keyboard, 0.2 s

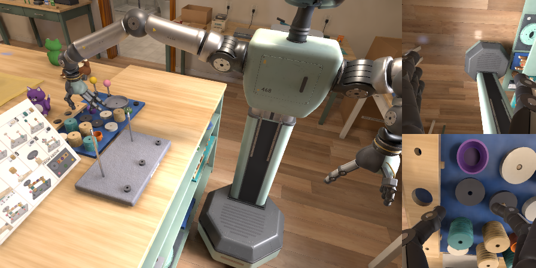R -525 683 999, 1 100 -1, 100 -1 -5, 64, tips 0 -43 145, 23 101 131, 0 39 146, -23 101 131. L 473 522 445, 0 100 0, -95 0 31, 126, tips 0 76 145, 23 -74 147, 0 -74 147, -23 -74 147. Base. Camera 1611, 4 63 78, 100 -7 0

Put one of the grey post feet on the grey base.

R> d2 f16 x1 index 0 0 -1
